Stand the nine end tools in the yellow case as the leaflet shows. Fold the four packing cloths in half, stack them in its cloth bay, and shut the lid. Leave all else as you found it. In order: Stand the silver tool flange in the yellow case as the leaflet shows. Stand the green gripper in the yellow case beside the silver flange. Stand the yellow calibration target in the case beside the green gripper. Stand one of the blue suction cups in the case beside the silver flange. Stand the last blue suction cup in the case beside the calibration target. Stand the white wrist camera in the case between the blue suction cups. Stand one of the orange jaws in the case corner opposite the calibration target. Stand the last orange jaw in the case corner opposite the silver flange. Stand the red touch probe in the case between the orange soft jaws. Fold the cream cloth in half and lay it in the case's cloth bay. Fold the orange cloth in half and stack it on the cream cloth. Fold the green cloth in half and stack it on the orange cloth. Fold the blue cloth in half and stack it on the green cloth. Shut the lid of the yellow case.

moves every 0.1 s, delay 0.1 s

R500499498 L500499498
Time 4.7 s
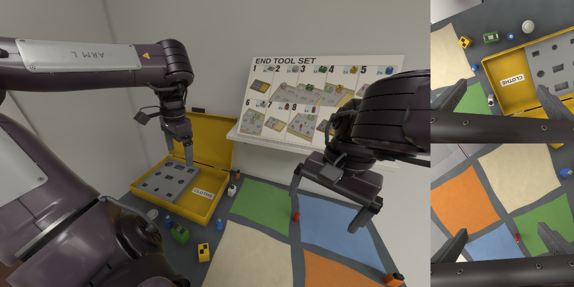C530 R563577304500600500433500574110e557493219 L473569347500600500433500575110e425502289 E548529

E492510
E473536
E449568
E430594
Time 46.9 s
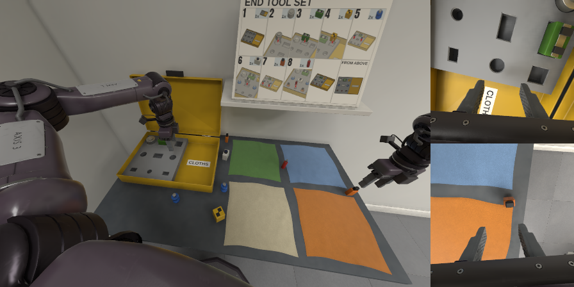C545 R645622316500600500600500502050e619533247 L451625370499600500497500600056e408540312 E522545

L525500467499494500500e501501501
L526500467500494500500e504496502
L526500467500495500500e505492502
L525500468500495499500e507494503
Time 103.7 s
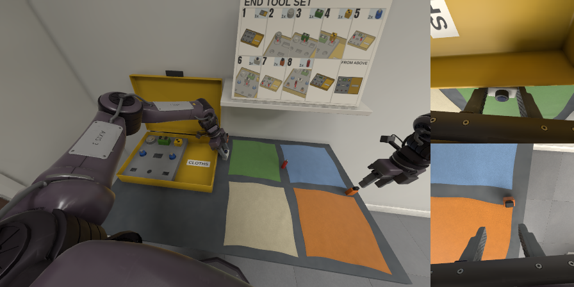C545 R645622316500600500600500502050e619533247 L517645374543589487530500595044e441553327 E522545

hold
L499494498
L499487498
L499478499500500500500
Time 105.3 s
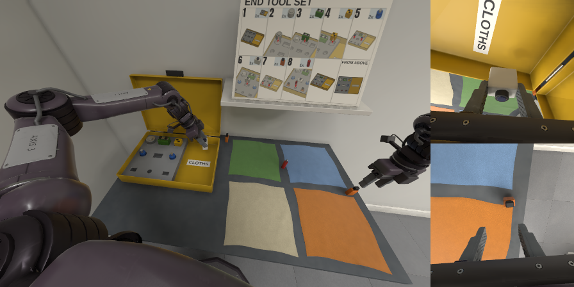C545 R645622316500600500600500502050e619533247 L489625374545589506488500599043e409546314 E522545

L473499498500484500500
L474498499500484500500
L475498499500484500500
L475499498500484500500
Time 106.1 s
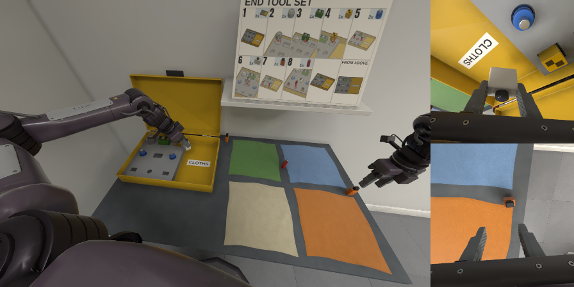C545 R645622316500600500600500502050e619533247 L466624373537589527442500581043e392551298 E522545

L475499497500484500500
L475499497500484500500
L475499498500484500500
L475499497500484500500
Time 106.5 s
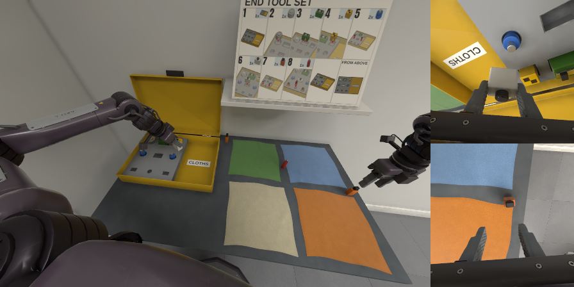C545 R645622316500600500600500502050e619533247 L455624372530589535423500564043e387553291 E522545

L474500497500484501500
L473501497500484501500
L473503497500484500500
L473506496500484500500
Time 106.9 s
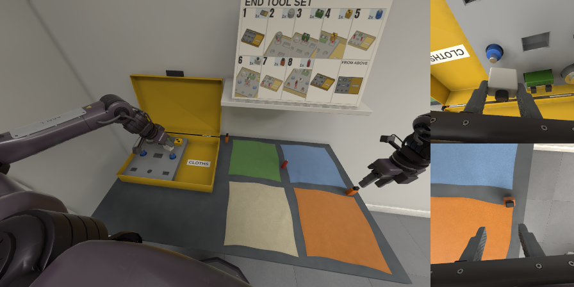C545 R645622316500600500600500502050e619533247 L444625372520589541410500543043e384554285 E522545

L474507496500485500500
L477507497500487500500
L481507497500489500500
L487505497500492500500
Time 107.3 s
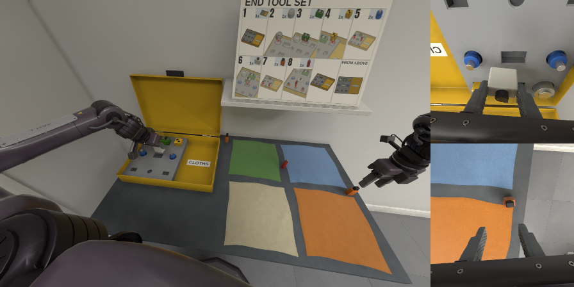C545 R645622316500600500600500502050e619533248 L432628371510589544402500522043e382556280 E522545

L492502498501495500500
L496500498
hold
hold
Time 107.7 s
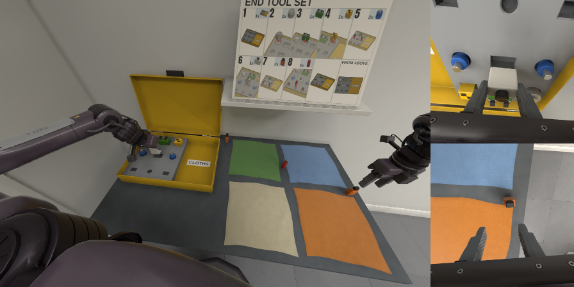C545 R645622316500600500600500502050e619533248 L428630370506589545401500513043e381556278 E522545

hold
hold
L501499499
L502499499
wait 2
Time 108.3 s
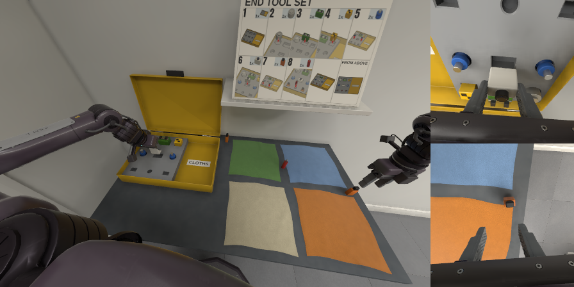C545 R645622316500600500600500502050e619533248 L428630370507589545401500514043e381556278 E522545

hold
L500500499
L500502499500499500500
L500505499
L500506499
L500508499500500501500
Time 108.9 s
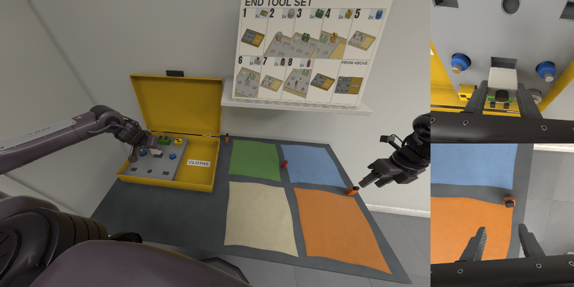C545 R645622316500600500600500502050e619533248 L428631370506589545401500513043e382556279 E522545

L500509499
L500509499
L500509498
L500509498
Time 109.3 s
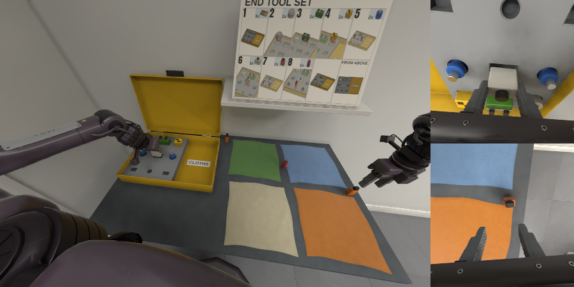C545 R645622316500600500600500502050e619533247 L428636370505589545401500513043e382556280 E522545

L500509499
L500508499
L500506499
L500504499
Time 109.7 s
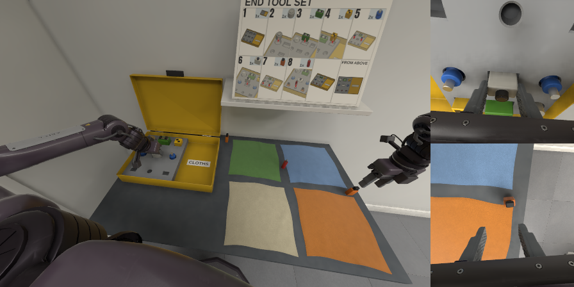C545 R645622316500600500600500502050e619533247 L428640370505589545401500513043e382556280 E522545

L500502499
hold
hold
L501499498
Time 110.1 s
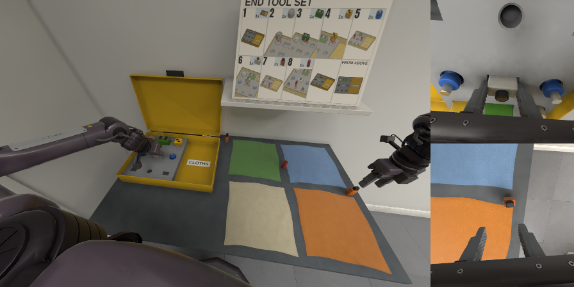C545 R645622316500600500600500502050e619533247 L428642370505589545401500513043e382556281 E522545

hold
L500499499500499500513
hold
hold
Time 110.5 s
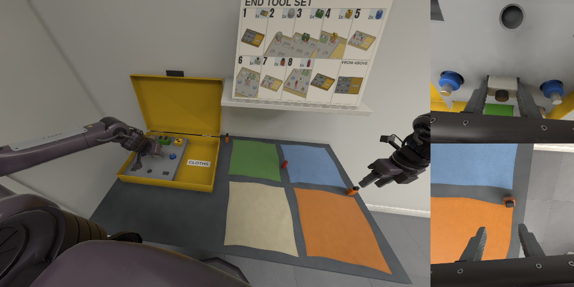C545 R645622316500600500600500502050e619533247 L428642370505589545401500512043e382556281 E522545

hold
hold
hold
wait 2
L500493498
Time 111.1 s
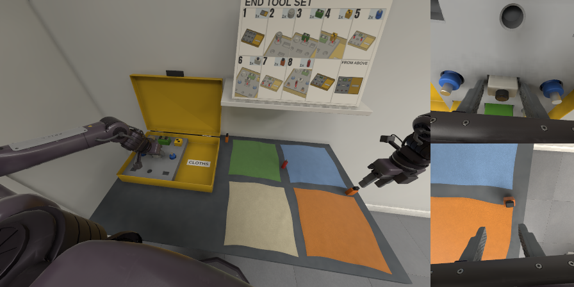C545 R645622316500600500600500502050e619533248 L428642370505589545401500512056e382556281 E522545

L500485497500501500500
L500477496
L501472497501501499500
L513474501504501499500
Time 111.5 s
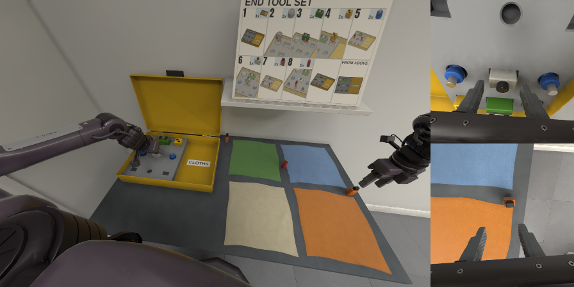C545 R645622316500600500600500502050e619533247 L428637369505589545401500513056e382556279 E522545

L526480504506501499500
L536486506506500499500
L541492507505500499492
L542495508505501499500
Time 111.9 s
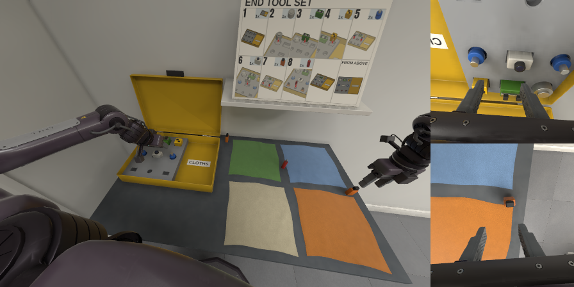C545 R645622316500600500600500502050e619533248 L438627371507586551401500514056e383555281 E522545

L541496507505501500500
L541497506505500500500
L542498506505500499492
L541499506504501499500e524496531
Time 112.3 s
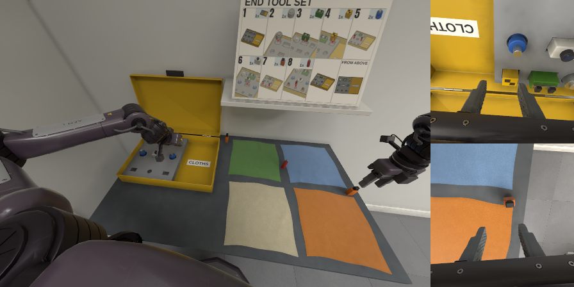C545 R645622316500600500600500502050e619533247 L456626375508582557401500514048e389554294 E522545

L541500506504501499492e527493531
L541499506504501499500e528496531
L541500505504501499500e530498529
L541500505504501499500e532499528
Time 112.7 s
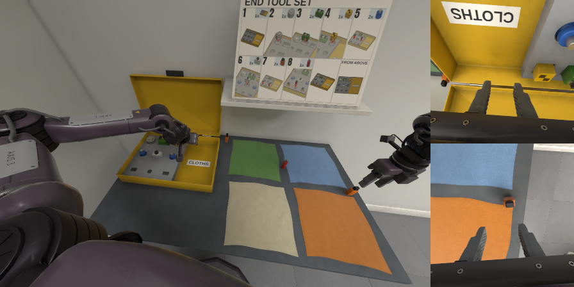C545 R645622316500600500600500502050e619533247 L475626378510578562401500516035e400552307 E522545

L541501506503501500500e536502526
L541502507503501500500e537504525
L540502508503501499500e536503521
L539502511503501499500e537503518
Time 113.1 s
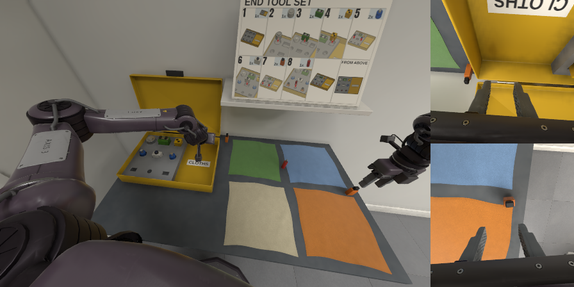C545 R645622316500600500600500502050e619533247 L493627381511575566401500517035e414552318 E522545

L537503514503501499500e537503516
L534507518
L530509522501501500500
L523510521501502500500
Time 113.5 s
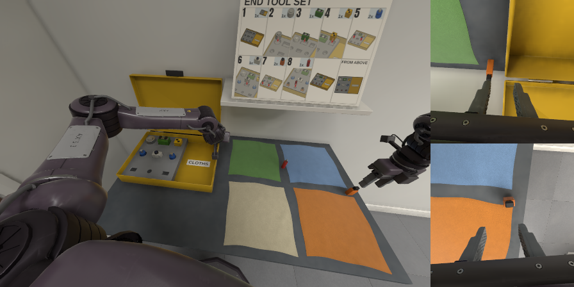C545 R645622316500600500600500502050e619533247 L508628387512572568402500518035e430554325 E522545

L516509518
L509507513501501499500
L505503509
L501502504
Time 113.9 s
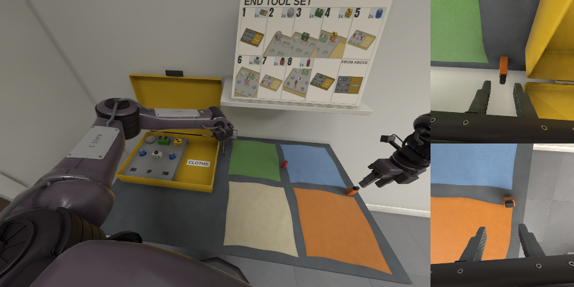C545 R645622316500600500600500502050e619533247 L518633396514572569402500519035e439557327 E522545

hold
L499499499
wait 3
L498499499
hold
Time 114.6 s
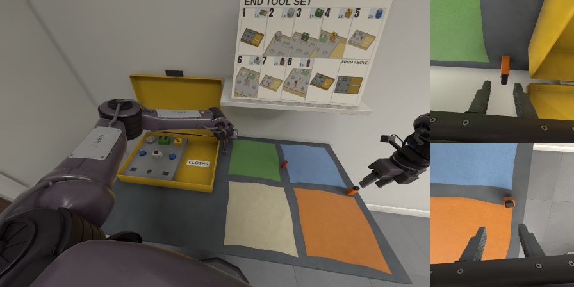C545 R645622316500600500600500502050e619533247 L519634397514571569402500520035e440557327 E522545

L498499500
hold
hold
hold
L499501500500500500496
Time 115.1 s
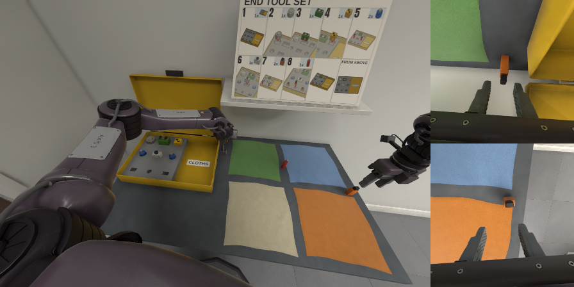C545 R645622316500600500600500502050e619533247 L518634398514571569402500520035e439557327 E522545

L499503501
L499505503501501500500
L500506505
L500507506e509501501
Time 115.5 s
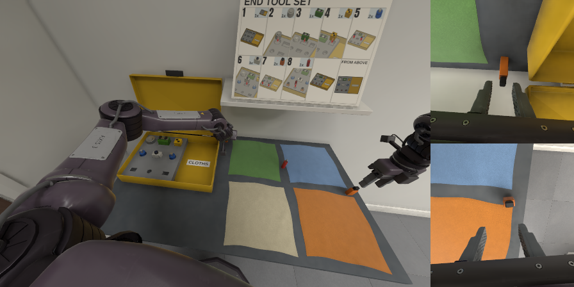C545 R645622316500600500600500502050e619533247 L518636399515571569402500521031e440558327 E522545

L500509506500501500500
L500509507
L499509507
L500509507
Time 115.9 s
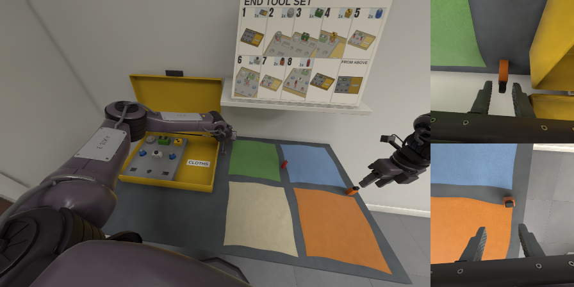C545 R645622316500600500600500502050e619533247 L519640402515571569402500521031e442559327 E522545

L501509507
L500507506
L500505505
L500504503
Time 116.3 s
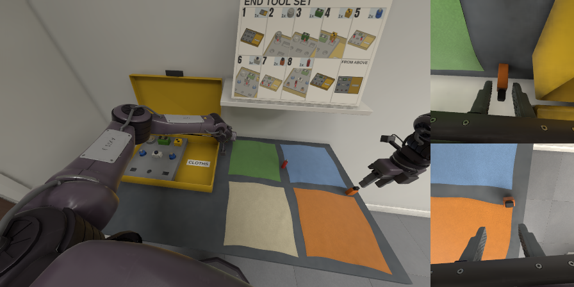C545 R645622316500600500600500502050e619533247 L519644406515571569402500521031e445561327 E522545

L500502501
hold
L499499500
hold
hold
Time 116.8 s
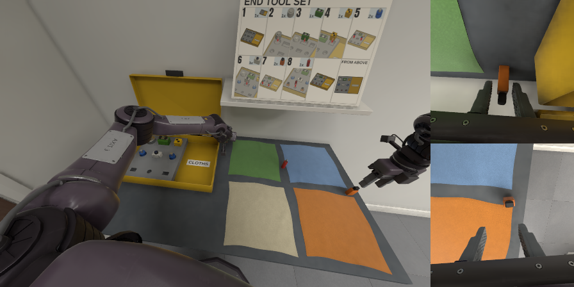C545 R645622316500600500600500502050e619533247 L519645407515571569402500521031e446562327 E522545

L499499499500500500492
hold
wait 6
L499499499500500500492
hold
